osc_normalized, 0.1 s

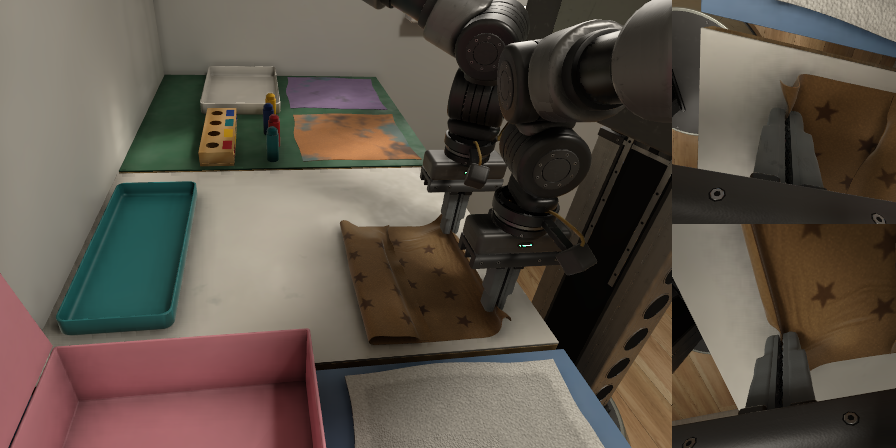R 304 -45 31, 0 0 -100, 96 -29 0, 2. L 353 117 31, 0 0 -100, 96 -29 0, 2. Base. Camera 741 424 441, -37 -73 -57, -91 42 6

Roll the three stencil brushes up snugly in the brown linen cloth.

[0.024, -0.006, 0.043, 0.000, 0.000, 0.000, 1.00, 0.024, -0.008, 0.047, 0.000, 0.000, 0.000, 1.00, 0.000, 0.000, 0.000]
